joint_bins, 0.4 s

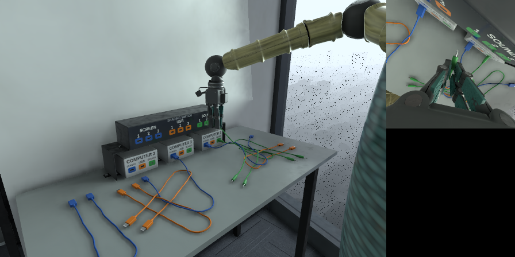R joints 115 38 55 91 -70 -71 20, 823 -220 155, 1 0 -100, 42 -91 0, 9. Torso joints 620. Camera 79 353 430, 81 -50 -30, -53 -85 -2

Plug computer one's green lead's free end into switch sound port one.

127 122 125 122 132 132 177 0 128
